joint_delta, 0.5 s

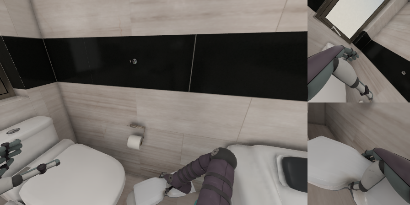R joints 77 55 31 115 -21 -25 -31, 444 -480 263, 19 19 -96, 94 -32 12, 94, tips 17 1 141, 20 110 139, 4 109 140, -13 109 135, -28 112 118. L joints -41 -32 4 137 66 -28 1, 418 39 982, 58 -81 -4, -80 -57 -20, 114, tips 15 24 137, 21 -109 141, 4 -109 141, -13 -110 136, -28 -111 118. Torso joints 152. Head -39 24. Camera 43 -59 1231, 71 -57 -41, -63 -78 0

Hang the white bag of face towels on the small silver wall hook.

R551296605655370605509484t498516499i501494501m500494500r501496500l500495503 L500500500501500499500500
